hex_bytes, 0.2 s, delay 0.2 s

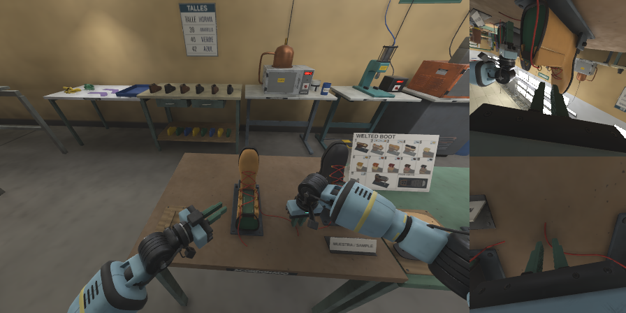R 248 584 341, 0 100 0, -99 0 -11, 18. L -46 449 314, 73 9 68, -68 -1 73, 13. Base. Camera 614, 0 60 80, 100 0 0

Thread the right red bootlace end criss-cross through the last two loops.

8217F782E7E47FD803D5A800800800800800800E14800800800
